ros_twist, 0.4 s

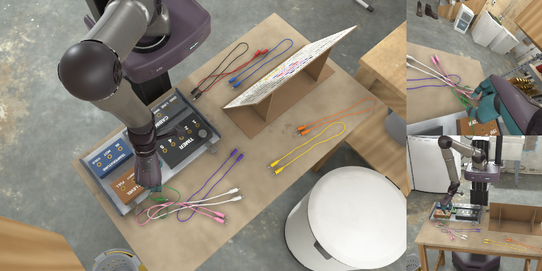R 332 -212 93, -1 0 -100, 82 -58 -1, 10, tips 15 29 124, 16 65 125, 6 43 74, -10 40 66, -21 39 60. Base. Camera 677 -249 1149, -33 21 -92, 63 77 -5

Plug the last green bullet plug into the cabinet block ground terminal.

twist: {linear: {x: 0.000, y: 0.004, z: -0.028}, angular: {x: 0.00, y: 0.00, z: 0.00}}
gripper: {position: 0.010}
thumb: {thumb_x: 0.000, thumb_y: 0.000, thumb_z: 0.000}
index: {index_x: 0.000, index_y: 0.000, index_z: 0.000}
middle: {middle_x: 0.000, middle_y: 0.000, middle_z: 0.000}
ring: {ring_x: 0.000, ring_y: 0.000, ring_z: 0.000}
little: {little_x: 0.000, little_y: 0.000, little_z: 0.000}
cmd_vel: {linear: {x: 0.000, y: 0.000}, angular: {z: 0.000}}
